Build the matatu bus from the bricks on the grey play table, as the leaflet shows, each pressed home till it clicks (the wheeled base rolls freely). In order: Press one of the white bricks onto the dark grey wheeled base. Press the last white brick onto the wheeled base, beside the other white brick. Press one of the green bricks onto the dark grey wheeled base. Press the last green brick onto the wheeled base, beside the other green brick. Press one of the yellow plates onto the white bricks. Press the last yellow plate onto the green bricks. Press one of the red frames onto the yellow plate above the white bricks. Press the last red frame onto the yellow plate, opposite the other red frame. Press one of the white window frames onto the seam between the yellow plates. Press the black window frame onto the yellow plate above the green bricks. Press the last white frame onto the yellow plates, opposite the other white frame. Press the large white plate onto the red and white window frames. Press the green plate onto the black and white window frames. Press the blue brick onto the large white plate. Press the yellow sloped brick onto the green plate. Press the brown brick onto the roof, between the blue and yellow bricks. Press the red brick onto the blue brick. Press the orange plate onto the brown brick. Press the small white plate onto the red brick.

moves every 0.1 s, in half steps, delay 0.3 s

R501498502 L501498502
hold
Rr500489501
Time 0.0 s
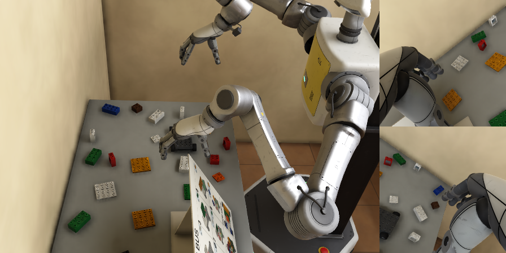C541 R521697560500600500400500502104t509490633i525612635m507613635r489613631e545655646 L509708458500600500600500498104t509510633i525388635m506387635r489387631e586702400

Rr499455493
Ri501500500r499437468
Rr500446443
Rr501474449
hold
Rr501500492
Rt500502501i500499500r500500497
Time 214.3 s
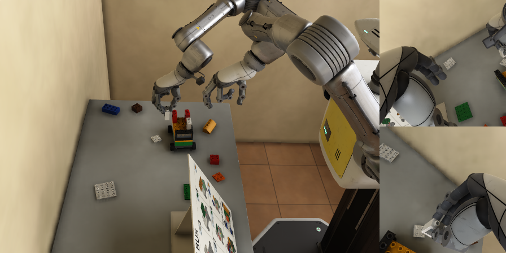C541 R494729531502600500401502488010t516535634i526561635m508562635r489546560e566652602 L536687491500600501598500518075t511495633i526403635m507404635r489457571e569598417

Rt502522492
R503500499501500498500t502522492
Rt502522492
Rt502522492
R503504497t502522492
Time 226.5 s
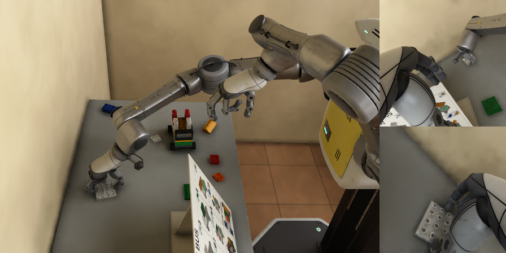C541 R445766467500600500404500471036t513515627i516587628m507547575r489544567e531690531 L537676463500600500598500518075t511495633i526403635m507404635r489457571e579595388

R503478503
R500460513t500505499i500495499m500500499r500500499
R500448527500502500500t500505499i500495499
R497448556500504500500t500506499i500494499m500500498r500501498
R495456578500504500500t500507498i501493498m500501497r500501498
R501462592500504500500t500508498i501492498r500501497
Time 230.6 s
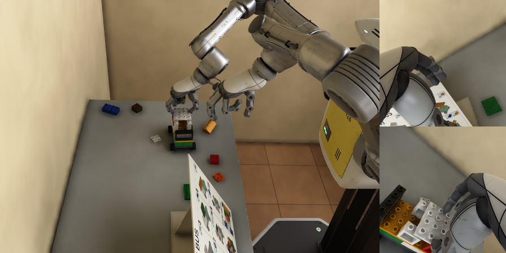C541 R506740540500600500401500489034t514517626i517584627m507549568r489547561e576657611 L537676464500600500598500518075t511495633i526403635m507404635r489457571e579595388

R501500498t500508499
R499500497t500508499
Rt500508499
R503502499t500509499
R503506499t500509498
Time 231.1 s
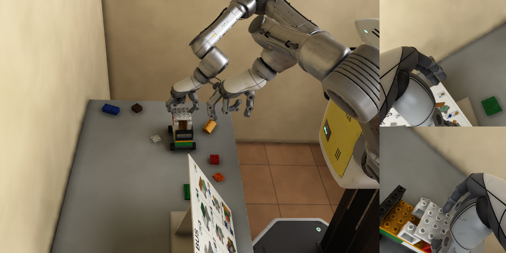C541 R506740540500600499401500489034t514517626i517585627m507549568r489547561e577657611 L537676464500600500598500518075t511495633i526403635m507404635r489457571e579595388

R503510499t500509498m500500499
R503516499t500508499
R502522501t500509499
R504526501t500509500i501492499
R504524501t501509499
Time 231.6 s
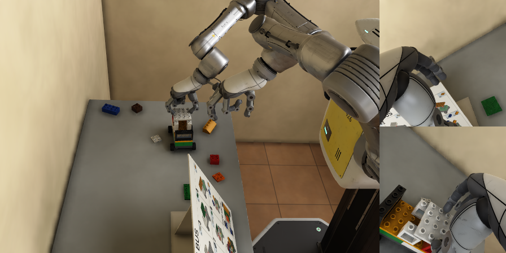C541 R506740540500600499401500489034t514516626i517584627m507549568r489547561e576657611 L537676464500600500598500518075t511495633i526403635m507404635r489457571e579595388

hold
R503514503
R503502503
R504496501
R503496499
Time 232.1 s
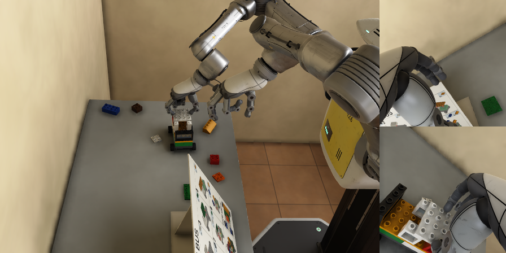C541 R506741540500600499401499489035t514516625i517584625m507549567r489547561e576658611 L537676463499600500598501518075t511495633i526403635m507404635r489457571e578595388

Rt501510498i501491498
hold
hold
Rt501509498
hold
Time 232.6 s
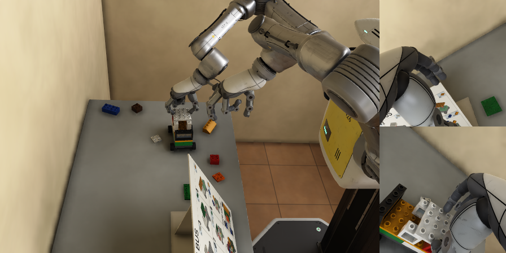C541 R506741540500600499401500489034t514516626i517584626m507549567r489547561e576658611 L537676464500600500598500518075t511495633i526403635m507404635r489457571e579595388

Rt500505499i500495499
Rt500501500i500500501
Rt500499501i500501501
hold
R503498499t499498502i500502502
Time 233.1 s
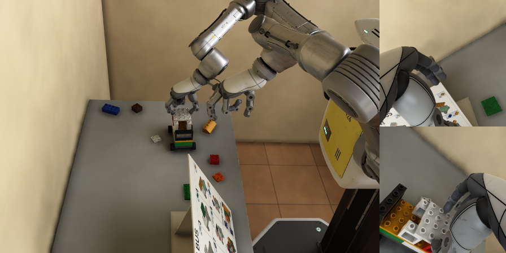C541 R506741540500600499401500489034t514516625i517585626m507549567r489547561e576658611 L537676464500600500598500518075t511495633i526403635m507404635r489457571e579595388

Rt500499501i500502502
Rt499497503i500505505
Ri500505504
Ri501504503
Ri500500501m500499503r500499502
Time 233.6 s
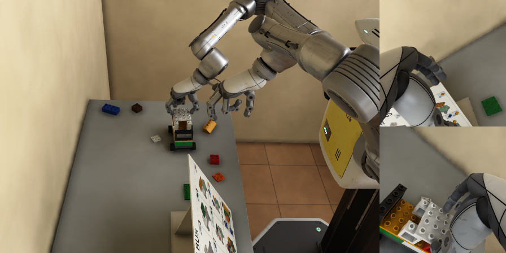C541 R506741540500600499401500489037t513514627i516587628m507549567r489547561e576657611 L537676464500600500598500518075t511495633i526403635m507404635r489457571e579595388

R503490499t500499501i500499500m500499506r500498505
R503476499i500499499m500499506r500499506
R501464498m500500507r500499506
R501462496t500499500i500500499m500500506r500499505
R503470499m500500505r500498504
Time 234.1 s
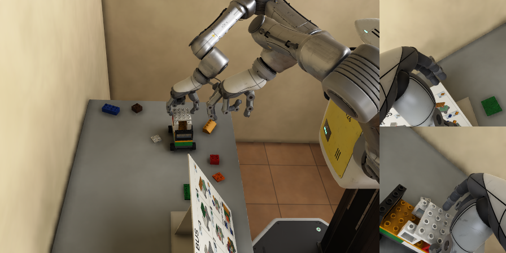C541 R506740540501600499401500489041t513512630i517591633m507547571r489545564e577657611 L537676464500600500598500518075t511495633i526403635m507404635r489457571e579595388

Rm500500503
Rm500500502
Rr500500501
hold
R504498489t500499502i500502502 L503490499
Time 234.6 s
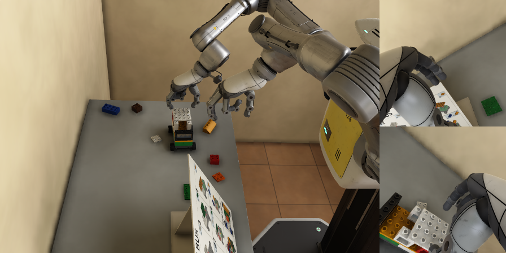C541 R506733540500600499401500489042t512511630i517591631m507547579r489543571e579654612 L537676464500600500598500518075t511495633i526403635m507404635r489457571e579595388

R506498475 L503476499
R509498452t500499501 L503454497
R514498427e445504462 L501428496
R518500409502502501500e430502449 L501412496
R519500399 L503408497
R518500397500502500500 L503422499e520488498
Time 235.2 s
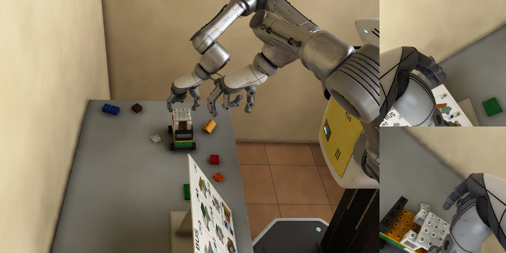C541 R507733535501600499401500489044t512510632i517593633m507547580r489543571e575655610 L537671464500600499598500518075t511495633i526403635m507404635r489457571e580594387

R519502397500502500500 L502444501501500498500e515490500
R518508401 L503468499
R518520403501502503500
R516534407
R517548413500502500500
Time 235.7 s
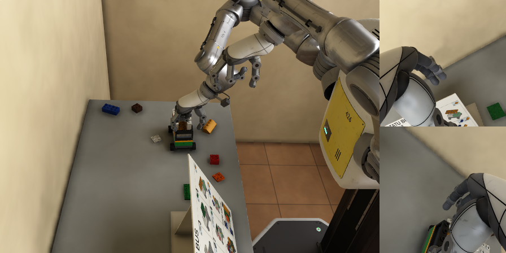C541 R511734509501600499400500491044t512510632i517593633m507547580r489543571e555657593 L537650464500600500598500518075t511495633i526403635m507404635r489457571e587591385

R515556417500502500500
R515560419
R515560425
R514558435499502502500
R510548455 L502498501
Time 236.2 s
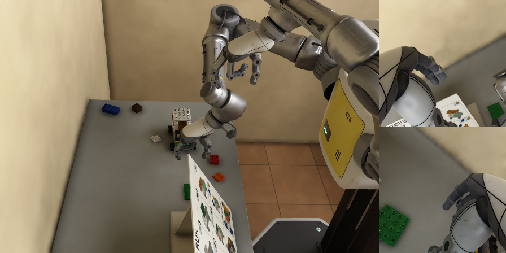C541 R515745484500600500400500493044t512510632i517593633m507547580r489543571e538666569 L537648464501600500598499518075t511495633i526403635m507404635r489457571e587591385

R507534477
R505518491
R503508497
R502500501500500500500
hold
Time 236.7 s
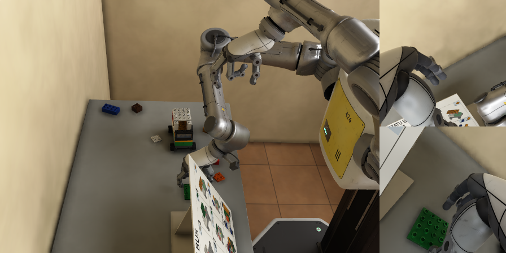C541 R518759470500600500400500494044t512510632i517593633m507547580r489543571e532678552 L537648463501600500598499518075t511495633i526403635m507404635r489457571e587591385

hold
hold
hold
R501500503
hold
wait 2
